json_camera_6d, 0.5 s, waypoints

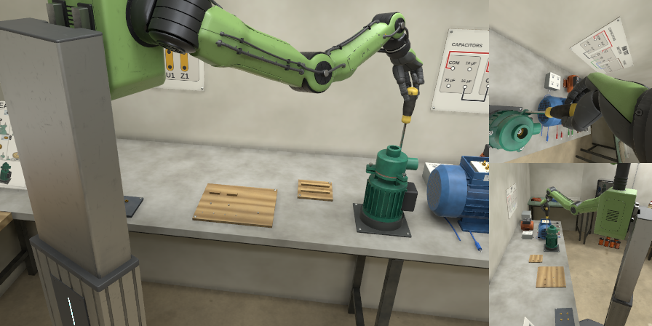R 470 -190 1222, 22 97 13, 64 -25 72, 25, tips 15 27 124, 24 65 125, 6 68 125, -10 40 64. Base. Camera 767, 2 -89 -46
{"arm": {"position": [0.470, -0.190, 1.222], "rotation": [-0.733, 0.075, 0.677, 0.644, -0.245, 0.725], "gripper": 0.025, "thumb": [0.015, 0.027, 0.124], "index": [0.024, 0.065, 0.125], "middle": [0.006, 0.068, 0.125], "ring": [-0.010, 0.040, 0.064]}, "base": [0.000, 0.000, 0.000]}

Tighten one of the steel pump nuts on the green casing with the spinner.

{"arm": {"position": [0.473, -0.189, 1.220], "rotation": [-0.092, -0.519, 0.850, 0.986, 0.070, 0.150], "gripper": 0.008, "thumb": [0.017, 0.048, 0.118], "index": [0.023, 0.057, 0.123], "middle": [0.005, 0.057, 0.122], "ring": [-0.010, 0.041, 0.059]}, "base": [0.000, 0.000, 0.000]}
